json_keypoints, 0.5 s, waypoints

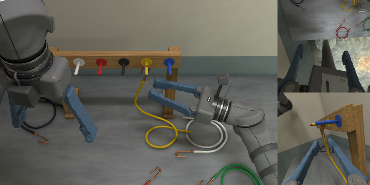R 599 22 221, 2 100 8, 99 -1 -12, 28. L 313 133 410, 0 0 -100, 10 -100 0, 124. Camera 68 -117 892, 59 21 -78, 32 -95 -1
{"right": {"points": [597.2, -97.9, 211.8, 575.1, 21.8, 224.3, 622.9, 21.6, 218.5]}, "left": {"points": [313.1, 133.1, 530.2, 319.8, 61.3, 410.3, 306.0, 204.6, 410.2]}}

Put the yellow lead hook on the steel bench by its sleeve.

{"right": {"points": [602.8, -60.6, 213.8, 581.0, 59.2, 226.1, 628.7, 58.8, 220.3]}, "left": {"points": [313.0, 133.1, 530.3, 319.7, 61.2, 410.4, 306.0, 204.6, 410.2]}}
